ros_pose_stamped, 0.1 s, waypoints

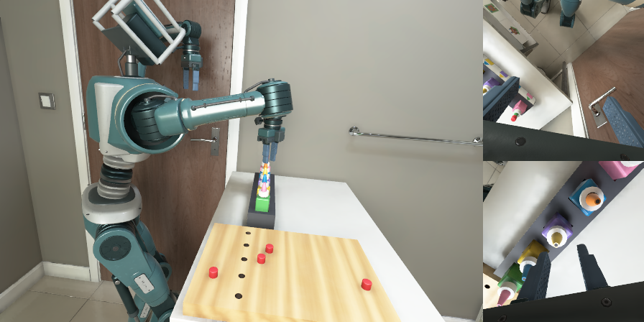R 491 -129 188, 1 0 -100, 94 35 1, 36. L 266 147 427, 0 0 -100, 0 100 0, 110. Base. Camera -86 -946 479, 47 83 -29, 88 -47 7
right_pose: {position: {x: 0.4910, y: -0.1294, z: 0.1880}, orientation: {x: 0.570, y: 0.821, z: 0.004, w: 0.003}}
right_gripper: {position: 0.0359}
left_pose: {position: {x: 0.2657, y: 0.1467, z: 0.4272}, orientation: {x: 0.000, y: -1.000, z: 0.002, w: 0.001}}
left_gripper: {position: 0.1100}
base: {forward: 0.0000, left: 0.0000, turn_left: 0.000}

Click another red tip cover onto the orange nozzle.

right_pose: {position: {x: 0.4361, y: -0.2213, z: 0.1849}, orientation: {x: 0.551, y: 0.835, z: 0.002, w: 0.004}}
left_pose: {position: {x: 0.2656, y: 0.1472, z: 0.4272}, orientation: {x: 0.000, y: -1.000, z: 0.000, w: 0.000}}
base: {forward: -0.0001, left: 0.0001, turn_left: 0.000}
